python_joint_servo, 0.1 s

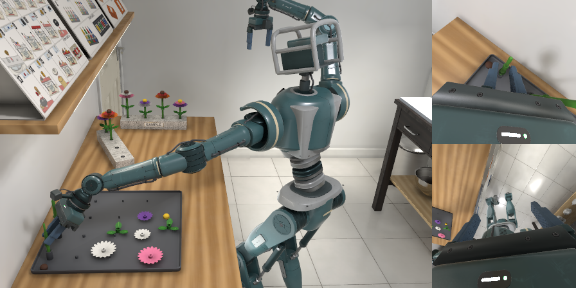R joints 160 15 -131 68 -26 108 -143, 396 -132 485, 0 0 -100, 0 -100 0, 110. L joints 95 97 -114 40 -100 36 35, 194 946 86, 14 70 -70, 98 -20 0, 25. Torso joints 389. Base. Camera -841 1236 899, 66 -61 -45, -66 -75 4
right.servo_j([2.791, 0.262, -2.288, 1.181, -0.454, 1.880, -2.491])
right.gripper.move(0.110)
left.servo_j([1.654, 1.701, -1.996, 0.702, -1.742, 0.621, 0.607])
left.gripper.move(0.025)
torso.move(0.389)
base.move(0.000, 0.000, 0.000)

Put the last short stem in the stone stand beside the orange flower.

right.servo_j([2.790, 0.261, -2.288, 1.180, -0.454, 1.881, -2.492])
left.servo_j([1.652, 1.702, -1.994, 0.707, -1.753, 0.619, 0.616])
